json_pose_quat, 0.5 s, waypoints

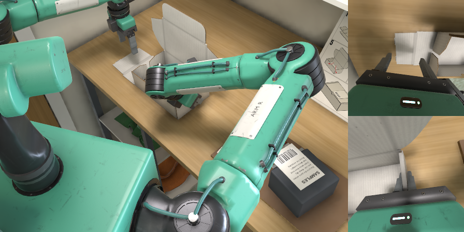R 604 -74 25, 53 -31 -79, -48 -88 2, 9. L 742 213 78, -2 -4 -100, -61 -79 5, 80. Base. Camera -168 -353 909, 59 28 -76, 33 -94 -9
{"right": {"position": [0.604, -0.074, 0.025], "rotation": [0.091, 0.917, -0.231, 0.314], "gripper": 0.009}, "left": {"position": [0.742, 0.213, 0.078], "rotation": [0.024, 0.946, -0.323, -0.002], "gripper": 0.080}, "base": [0.000, 0.000, 0.000]}

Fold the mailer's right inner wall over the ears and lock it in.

{"right": {"position": [0.606, -0.077, 0.020], "rotation": [0.097, 0.912, -0.228, 0.328], "gripper": 0.008}, "left": {"position": [0.748, 0.215, 0.069], "rotation": [0.028, 0.966, -0.257, -0.006]}}
